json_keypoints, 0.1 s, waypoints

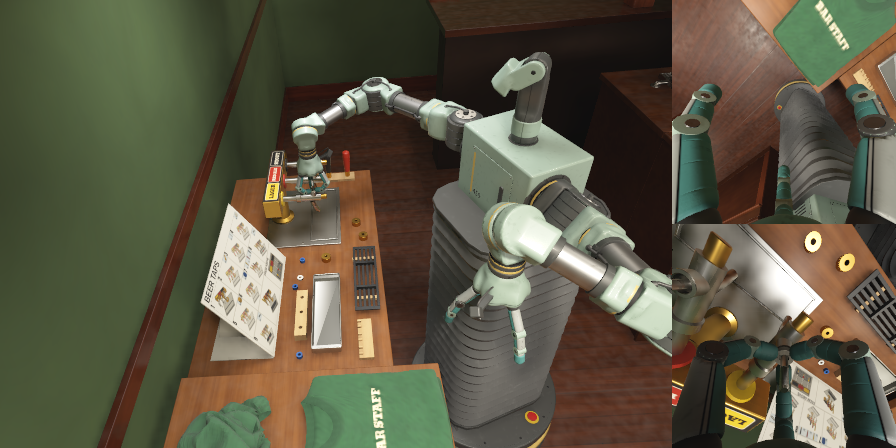R 432 -522 206, 0 0 -100, 17 99 0, 16, tips 0 -16 131, 14 7 131, -14 8 131. L 334 358 450, 0 0 -100, 84 -54 0, 142, tips 0 82 147, 71 -41 147, -71 -41 147. Base. Camera 758 808 1204, -22 -73 -65, -93 35 -8
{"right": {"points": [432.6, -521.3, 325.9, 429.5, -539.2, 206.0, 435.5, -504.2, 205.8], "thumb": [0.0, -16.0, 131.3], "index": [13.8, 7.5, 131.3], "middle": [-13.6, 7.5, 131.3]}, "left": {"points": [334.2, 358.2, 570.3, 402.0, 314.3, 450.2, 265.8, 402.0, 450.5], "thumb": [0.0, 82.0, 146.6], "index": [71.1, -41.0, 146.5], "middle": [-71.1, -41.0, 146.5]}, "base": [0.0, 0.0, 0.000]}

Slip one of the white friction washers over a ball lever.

{"right": {"points": [433.2, -521.6, 326.0, 428.9, -542.6, 206.1, 436.0, -500.8, 206.0], "thumb": [0.0, -20.6, 131.6], "index": [17.3, 9.7, 131.5], "middle": [-17.2, 9.8, 131.5]}, "left": {"points": [333.9, 357.8, 570.6, 401.8, 313.8, 450.4, 265.5, 401.6, 450.7]}, "base": [-0.3, -0.1, 0.000]}
